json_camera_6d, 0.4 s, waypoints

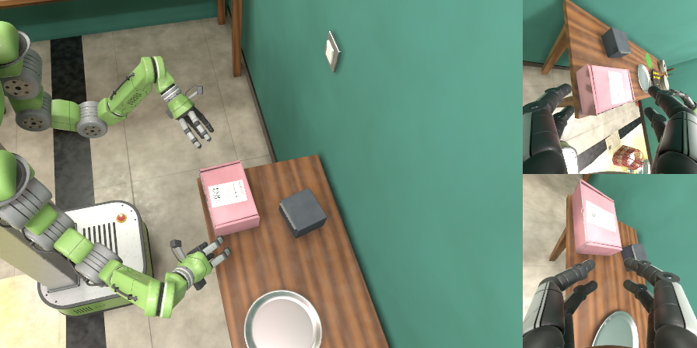R -131 207 1185, 40 -31 86, 78 -39 -50, 41, tips 18 -28 147, 18 28 147, -18 28 147, -18 -28 146. L -180 -120 1346, 58 77 27, 4 30 -95, 110, tips 18 63 147, 18 -63 146, -18 -64 147, -18 63 147. Base. Camera 2104, 5 -48 -88
{"right": {"position": [-0.131, 0.207, 1.185], "rotation": [-0.492, -0.866, -0.087, 0.776, -0.391, -0.496], "gripper": 0.041, "thumb": [0.018, -0.028, 0.147], "index": [0.018, 0.028, 0.147], "middle": [-0.018, 0.028, 0.147], "ring": [-0.018, -0.028, 0.146]}, "left": {"position": [-0.180, -0.120, 1.346], "rotation": [0.813, -0.565, -0.144, 0.042, 0.303, -0.952], "gripper": 0.110, "thumb": [0.018, 0.063, 0.147], "index": [0.018, -0.063, 0.146], "middle": [-0.018, -0.064, 0.147], "ring": [-0.018, 0.063, 0.147]}, "base": [0.000, 0.000, 0.000]}

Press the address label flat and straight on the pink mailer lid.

{"done": true}
